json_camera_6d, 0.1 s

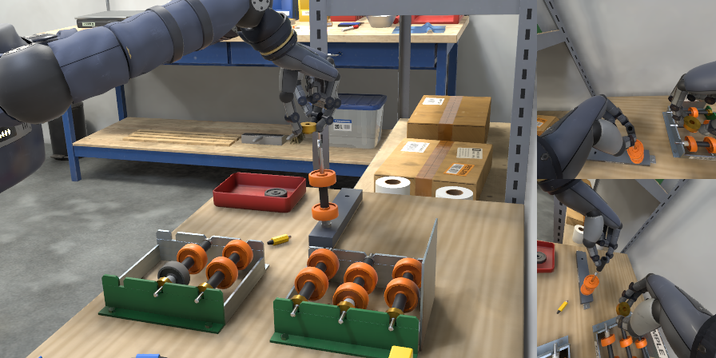R 63 -87 1064, 4 94 33, 88 -19 43, 20, tips 15 27 124, 24 61 126, 6 62 125, -10 41 57, -22 41 52. L 87 -123 1177, 13 98 -17, -99 13 -1, 4, tips 15 -31 124, 16 -56 126, 7 -45 62, -10 -43 56, -22 -42 51. Base. Camera 523, -4 -94 -33
{"right": {"position": [0.063, -0.087, 1.064], "rotation": [-0.470, -0.275, 0.839, 0.882, -0.189, 0.432], "gripper": 0.020, "thumb": [0.015, 0.027, 0.124], "index": [0.024, 0.061, 0.126], "middle": [0.006, 0.062, 0.125], "ring": [-0.010, 0.041, 0.057], "little": [-0.022, 0.041, 0.052]}, "left": {"position": [0.087, -0.123, 1.177], "rotation": [-0.010, -0.172, -0.985, -0.992, 0.126, -0.012], "gripper": 0.004, "thumb": [0.015, -0.031, 0.124], "index": [0.016, -0.056, 0.126], "middle": [0.007, -0.045, 0.062], "ring": [-0.010, -0.043, 0.056], "little": [-0.022, -0.042, 0.051]}, "base": [0.000, 0.000, 0.000]}

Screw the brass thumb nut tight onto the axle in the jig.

{"right": {"position": [0.065, -0.101, 1.054], "rotation": [-0.508, -0.266, 0.819, 0.861, -0.201, 0.468], "gripper": 0.005, "thumb": [0.016, 0.040, 0.121], "index": [0.022, 0.053, 0.123], "middle": [0.006, 0.056, 0.123], "ring": [-0.010, 0.043, 0.056], "little": [-0.021, 0.041, 0.051]}, "left": {"position": [0.087, -0.122, 1.178], "rotation": [-0.010, -0.172, -0.985, -0.992, 0.125, -0.012], "gripper": 0.000, "thumb": [0.016, -0.043, 0.121], "index": [0.018, -0.044, 0.122], "middle": [0.007, -0.045, 0.063], "ring": [-0.010, -0.043, 0.056], "little": [-0.022, -0.042, 0.051]}, "base": [0.000, 0.000, 0.000]}
